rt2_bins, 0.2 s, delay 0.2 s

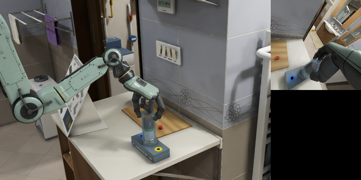R 564 -91 171, 0 0 -100, 66 -75 0, 48, tips 16 20 148, 31 87 150, 8 88 150, -14 51 67. Base. Camera 6 -1056 753, 43 81 -39, 87 -49 -7

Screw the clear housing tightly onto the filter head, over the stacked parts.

0 128 128 128 127 128 91 184 128 128 128 128 128 128 128 128 128 128 128 128 128 128 128
